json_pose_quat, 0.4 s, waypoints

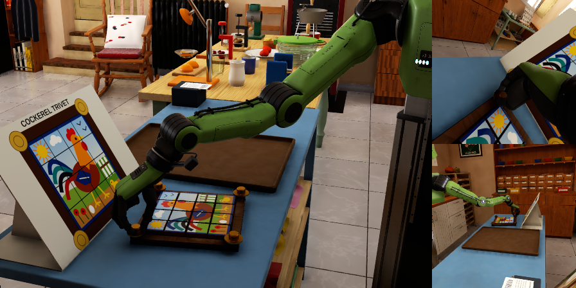R 715 -379 44, 1 -1 -100, 88 -47 1, 15, tips 15 32 124, 24 61 125, 6 62 124, -10 43 56. Base. Camera 1318 354 605, -71 -60 -37, -65 76 1
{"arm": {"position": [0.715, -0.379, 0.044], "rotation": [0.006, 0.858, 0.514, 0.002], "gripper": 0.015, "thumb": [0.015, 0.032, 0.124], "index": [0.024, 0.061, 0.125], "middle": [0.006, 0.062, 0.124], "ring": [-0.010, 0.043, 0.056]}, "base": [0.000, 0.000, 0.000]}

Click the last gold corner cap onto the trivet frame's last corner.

{"arm": {"position": [0.714, -0.379, 0.047], "rotation": [0.005, 0.858, 0.514, 0.001], "gripper": 0.000, "thumb": [0.017, 0.043, 0.121], "index": [0.023, 0.055, 0.123], "middle": [0.006, 0.058, 0.123], "ring": [-0.010, 0.043, 0.055]}}
